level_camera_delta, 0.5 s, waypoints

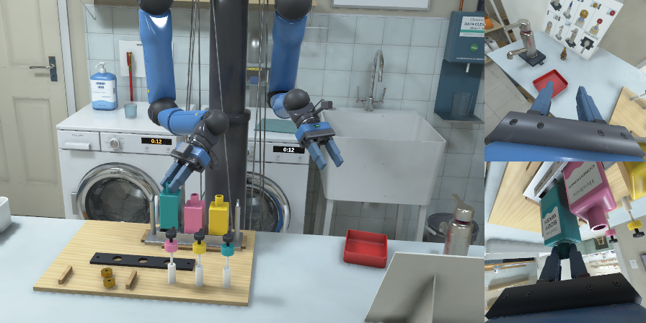R -176 524 1207, -51 61 -61, 77 0 -64, 21. L 254 467 1263, 38 57 -73, -89 0 -46, 45. Base. Camera 698, 1 35 94, 100 -3 0

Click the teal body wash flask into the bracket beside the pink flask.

R499509501500501500479 L500500500 B500500500
